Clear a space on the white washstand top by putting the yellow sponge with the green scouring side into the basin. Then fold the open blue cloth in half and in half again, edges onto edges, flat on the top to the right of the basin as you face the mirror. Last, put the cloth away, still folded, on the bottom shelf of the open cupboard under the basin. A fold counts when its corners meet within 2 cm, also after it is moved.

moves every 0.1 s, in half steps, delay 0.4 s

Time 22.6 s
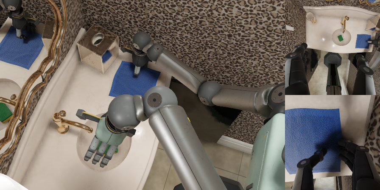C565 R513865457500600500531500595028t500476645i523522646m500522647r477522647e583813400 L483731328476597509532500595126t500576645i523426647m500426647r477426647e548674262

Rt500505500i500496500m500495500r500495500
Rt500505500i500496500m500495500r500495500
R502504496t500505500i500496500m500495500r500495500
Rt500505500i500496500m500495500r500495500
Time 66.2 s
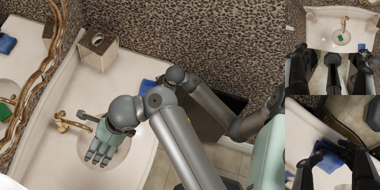C565 R538864427485598516540520411032t500474644i523524647m500524647r477523646e614835367 L483731327475597509532500595126t500576645i523426647m500426647r477426647e548674262

R502486499499500503500
R503468498498500508500t500495500i500502500m500502500r500513502
R500460496497502511500t500498500
R496462493498508508500t500502500i500499500m500498500r500499500
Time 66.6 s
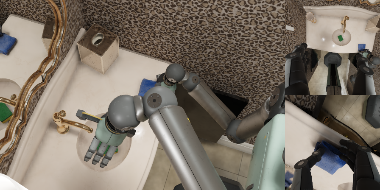C565 R538864428485598514535518408042t500468645i523528647m500528647r477527646e612835367 L483731327476597509532500595126t500576645i523426647m500426647r477426647e548675262

R488472488500518507500t500508499i500496499m500496499r500492499
R482486485500528504500t500501500i500501500m500501500r500499499
R479496485502534503500t500503500i500502500m500502500r500498499
R478498483502534503500r500497499
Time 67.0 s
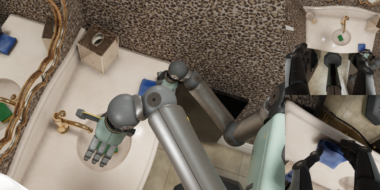C565 R537858427480597512533518407048t500464645i523530647m500530647r477539648e608834362 L483731328476597509532500595126t500576645i523426647m500426647r477426647e548674262

R480498482500534504500t500501500i500501500r500494500
R478496483500534504500
R478496483500534504500
R481496484500530504500
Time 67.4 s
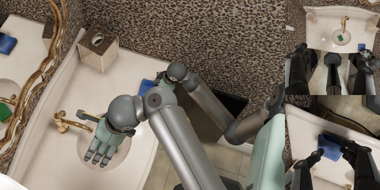C565 R533855424479596517512520403043t500468645i523529646m500529647r477536647e613835368 L483731328476597509532500595126t500576645i523426647m500426647r477426647e548674262

R484496486501522502500
R492498491501516502500
R497498495
hold
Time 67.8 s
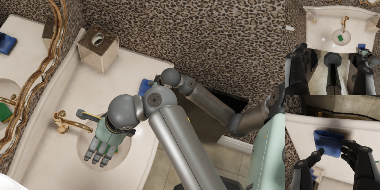C565 R528855421482596523486520403043t500468645i523530646m500530647r477530647e615834376 L483731328476597509532500595126t500576645i523426647m500426647r477426647e548674262

hold
hold
R499498498504496495500
R496500498508490490500
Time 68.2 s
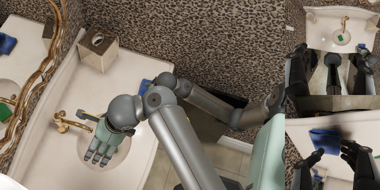C565 R526855420483595525477521405043t500468645i523530646m500530647r477530647e615834378 L483731328476597509532500595126t500576645i523426647m500426647r477426647e548674262

R495500499515484486500
R495500499520480483500
R496502500519478481500
R496502500516480483500
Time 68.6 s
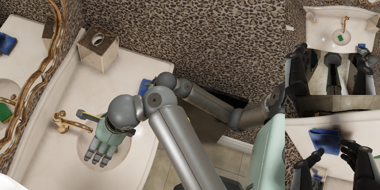C565 R526855420485595526479523405043t500468645i523530646m500530647r477530647e614833381 L483730327476597509532500595126t500576645i523426647m500426647r477426647e548674262

R496504498512486488500
R500508496508494493500
R501512495
R500514493500498500500
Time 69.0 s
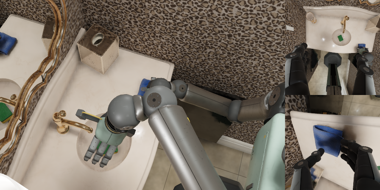C565 R525855420492593537497537407043t500468645i523530646m500530647r477530647e613830390 L483731328476597509532500595126t500576645i523426647m500426647r477426647e548674262

R501516490
R501514490
R501514495
R502512496
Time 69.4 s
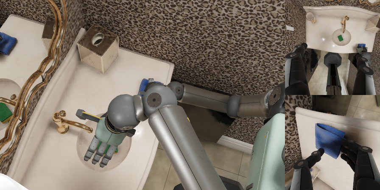C565 R524858419495591541503541409043t500468645i523530646m500530647r477530647e613830392 L483731328476597509532500595126t500576645i523426647m500426647r477426647e548674262

R501502490
R500492484498502501500
R502486487494508506500
R504484495490514511500
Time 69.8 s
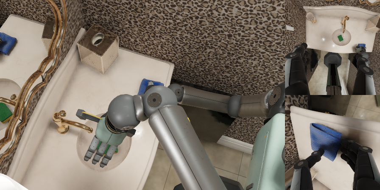C565 R524861418495591541504541409043t500468645i523530646m500530647r477530647e614830392 L483731328476597509532500595126t500576645i523426647m500426647r477426647e548674262

R507482500485518514500e503510475
R509478504483520518500
R509476506483520518500
R508478509484520517500
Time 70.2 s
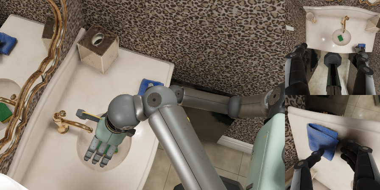C565 R524860416493592538499539408043t500468645i523530646m500530647r477530647e614831389 L483731328476597509532500595126t500576645i523426647m500426647r477426647e548674262

R505482509488514512500
R505488504494510509500
hold
R503498501498502501500
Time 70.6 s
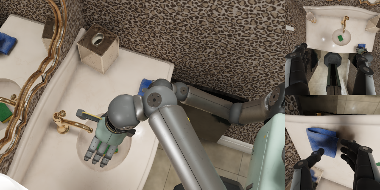C565 R525856417487595528481525405043t500468645i523530646m500530647r477530647e615833381 L483731328476597509532500595126t500576645i523426647m500426647r477426647e548674262

hold
hold
hold
R500504500499498494500
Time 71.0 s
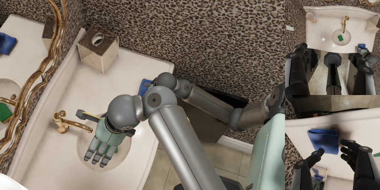C565 R526854418483596524474519405043t500468645i523530646m500530647r477530647e614834379 L483731328476597509532500595126t500576645i523426647m500426647r477426647e548675262

R499512505497496488500
R498518508496494482500
R498522508495494480500
R498524504497496483500
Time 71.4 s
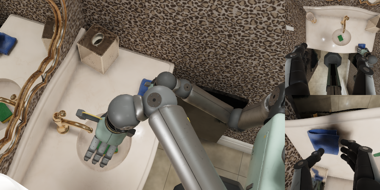C565 R526854419484596523474519405043t500468645i523530646m500530647r477530647e613834379 L483731328476597509532500595126t500576645i523426647m500426647r477426647e548675262

R500526500498498489500
R502518499
R501506497499500498500
R501502497
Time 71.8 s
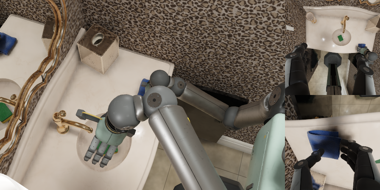C565 R525859420496598520480518404043t500468645i523530646m500530647r477530647e608832381 L483731328476597509532500595126t500576645i523426647m500426647r477426647e548675262

R502502499
R502502499
R502502499
R502502499
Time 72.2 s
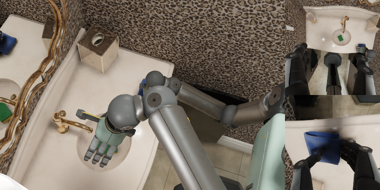C565 R525862421500598519481518404043t500468645i523530646m500530647r477530647e607831381 L483730328475597509532500595126t500576645i523426647m500426647r477426647e548674262

R502502499t500502500i500499500m500498500r500498500
R502502499t500505500i500495500m500495500r500495500
R502504499
Rt500505500m500495500r500495500
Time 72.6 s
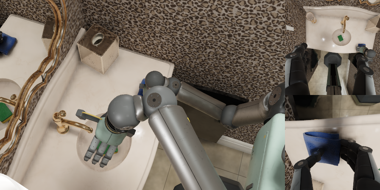C565 R525863421500598519481518404043t500468645i523530646m500530647r477530647e607831381 L483731328476597509532500595126t500576645i523426647m500426647r477426647e548674262

R502502499t500505500i500495500m500495500r500495500
Rt500505500i500495500m500495500r500495500
Rt500505500m500495500r500495500
R502502499t500505500i500495500m500495500r500495500
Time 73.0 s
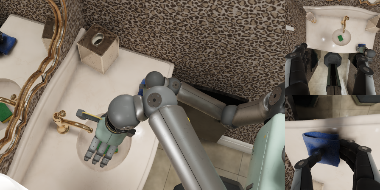C565 R525864421499598519481518404037t500471645i523526646m500526647r477526647e607832382 L483731328476597509532500595126t500576645i523426647m500426647r477426647e548674262

Rt500505500i500495500m500495500r500495500
Rt500506500m500495500r500495500
Ri500495500m500495500r500495500
Rt500501500i500495500m500494500r500495500
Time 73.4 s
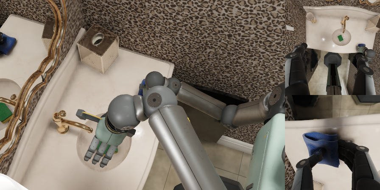C565 R525864421499598519481519404028t500474645i523522646m500521647r477521647e608832382 L483731328476597509532500595126t500576645i523426647m500426647r477426647e548674262

Ri500495500m500494500r500495500
Rt500500499i500495500m500494500r500495500
Ri500495500m500493499r500494500
Ri500495500m500493499r500494500
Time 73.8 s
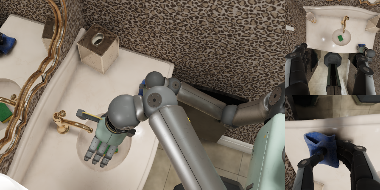C565 R525864421499598519481519404021t500477646i523517647m500516647r477516647e608831382 L483731328476597509532500595126t500576645i523426647m500426647r477426647e548675262

R502502499i500494500m500493499r500494500
Rt500501500i500494500m500493500r500494500
R502502499t500501500i500494499m500493499r500493499
Rt500501500i500493499m500492499r500493499
